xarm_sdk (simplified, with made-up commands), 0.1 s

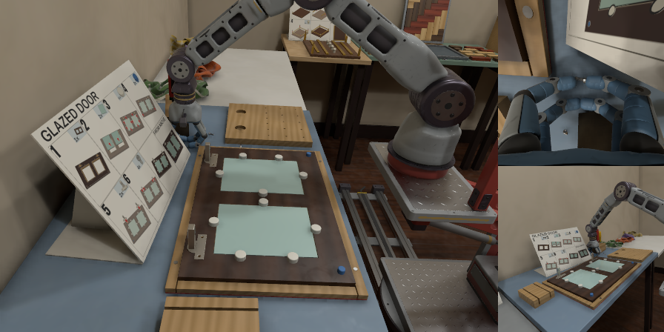R 959 -98 818, 1 -7 -100, 100 10 0, 11, tips 18 -13 130, 18 14 130, -18 5 130, -18 -7 130. Base. Camera 800 875 1356, -3 -85 -53, -100 0 5
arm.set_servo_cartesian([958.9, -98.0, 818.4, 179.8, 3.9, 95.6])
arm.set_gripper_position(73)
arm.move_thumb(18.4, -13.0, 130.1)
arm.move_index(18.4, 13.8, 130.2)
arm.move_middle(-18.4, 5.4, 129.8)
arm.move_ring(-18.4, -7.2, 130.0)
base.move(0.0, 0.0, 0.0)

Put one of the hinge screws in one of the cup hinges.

arm.set_servo_cartesian([959.0, -98.0, 817.6, 179.8, 4.0, 95.6])
arm.set_gripper_position(0)
arm.move_thumb(18.4, -9.5, 129.1)
arm.move_index(18.4, 8.3, 128.2)
arm.move_middle(-18.4, 1.0, 128.0)
arm.move_ring(-18.4, -3.2, 128.0)
base.move(0.0, 0.1, 0.0)
